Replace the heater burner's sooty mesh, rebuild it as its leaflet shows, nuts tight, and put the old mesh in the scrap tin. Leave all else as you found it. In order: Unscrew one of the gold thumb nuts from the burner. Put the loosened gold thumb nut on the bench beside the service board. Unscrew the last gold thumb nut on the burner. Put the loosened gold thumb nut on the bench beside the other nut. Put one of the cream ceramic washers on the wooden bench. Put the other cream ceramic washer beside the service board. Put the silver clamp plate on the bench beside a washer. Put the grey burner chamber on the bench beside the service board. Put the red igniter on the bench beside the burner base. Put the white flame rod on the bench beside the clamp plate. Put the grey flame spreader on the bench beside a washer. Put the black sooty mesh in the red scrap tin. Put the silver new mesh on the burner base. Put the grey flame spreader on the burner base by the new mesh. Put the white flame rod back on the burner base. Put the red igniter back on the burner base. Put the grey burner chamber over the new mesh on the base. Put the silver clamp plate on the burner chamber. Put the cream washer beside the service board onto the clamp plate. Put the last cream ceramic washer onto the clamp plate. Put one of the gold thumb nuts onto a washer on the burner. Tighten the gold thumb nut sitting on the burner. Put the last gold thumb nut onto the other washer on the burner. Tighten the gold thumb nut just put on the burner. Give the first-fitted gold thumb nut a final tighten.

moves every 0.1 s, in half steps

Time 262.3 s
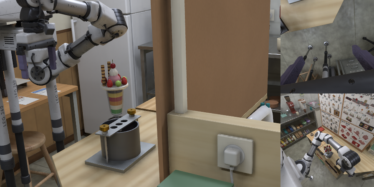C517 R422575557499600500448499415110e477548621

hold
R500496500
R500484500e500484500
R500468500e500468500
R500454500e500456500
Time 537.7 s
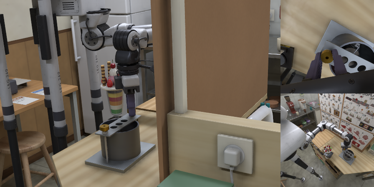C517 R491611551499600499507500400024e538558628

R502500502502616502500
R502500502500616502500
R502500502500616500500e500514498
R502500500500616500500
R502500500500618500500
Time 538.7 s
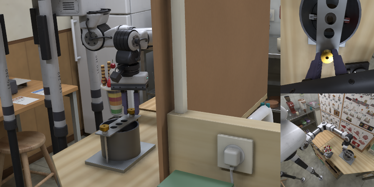C517 R492611552499600500403499523024e538563628

R500500500500506500500
hold
hold
R500500500500492500500
R500500500500452500500
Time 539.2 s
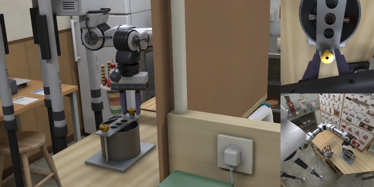C517 R492611552499600500402499519033e538563628

R500500500500410500500
R500500500500388500500
R500500500500386500500
R500500500500384500500
R500500500500384500500
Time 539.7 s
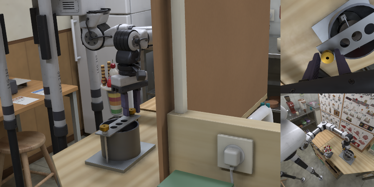C517 R492611552499600500431499428033e538561628

R500500500500384500500e500494502
R500500500500384500500
R500500500500382500500
R500498500502382500500
R500500500502384500500
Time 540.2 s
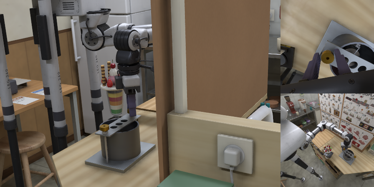C517 R492611552499600500528501404033e538558629

R500500500500384500500
R500500500500384498500e500494502
R500500500500384498500
R500500498500384500500
R500500500500384500500
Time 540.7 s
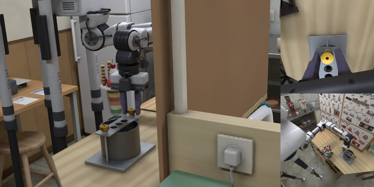C517 R492611552498600500597501476033e538556629

R500500500500384500500
R500500500500384500500
R500500500500384500500
R500500500500384498500
R500500500502384498500
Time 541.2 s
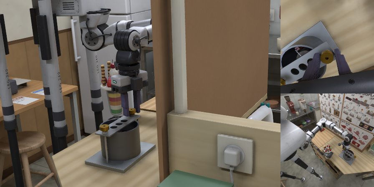C517 R492611552499600500570501571033e537551629

R500498500502384500500
R500498500500382500500
R500500500500382500500
R500500500500384500500e496484501
R500500500500392498467
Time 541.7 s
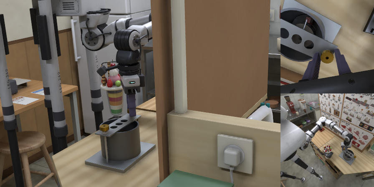C517 R492611552498600500474500596033e536545629

R500500502500428498500
R500500500500468500500
hold
hold
hold
